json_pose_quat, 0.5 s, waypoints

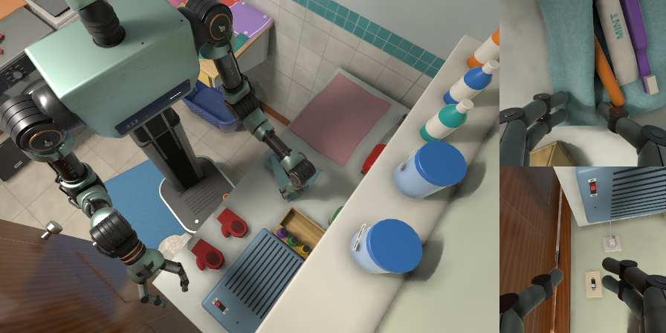R 511 -260 1211, 77 0 -64, 0 100 0, 45, tips 0 -32 145, 12 31 146, -12 30 146. L 473 273 880, 0 0 -100, 33 94 0, 35, tips 0 26 146, 12 -26 147, -12 -25 147. Base. Camera 617 -85 2033, -28 24 -93, 65 76 0
{"right": {"position": [0.511, -0.260, 1.211], "rotation": [0.422, 0.000, 0.907, 0.000], "gripper": 0.045, "thumb": [0.000, -0.032, 0.145], "index": [0.012, 0.031, 0.146], "middle": [-0.012, 0.030, 0.146]}, "left": {"position": [0.473, 0.273, 0.880], "rotation": [0.002, 0.169, 0.986, -0.001], "gripper": 0.035, "thumb": [0.000, 0.026, 0.146], "index": [0.012, -0.026, 0.147], "middle": [-0.012, -0.025, 0.147]}, "base": [0.000, 0.000, 0.000]}

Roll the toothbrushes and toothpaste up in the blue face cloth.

{"right": {"index": [0.012, 0.031, 0.147], "middle": [-0.012, 0.031, 0.146]}, "left": {"position": [0.473, 0.275, 0.877], "gripper": 0.000, "thumb": [0.000, 0.002, 0.136], "index": [0.012, -0.006, 0.140], "middle": [-0.012, -0.005, 0.140]}}
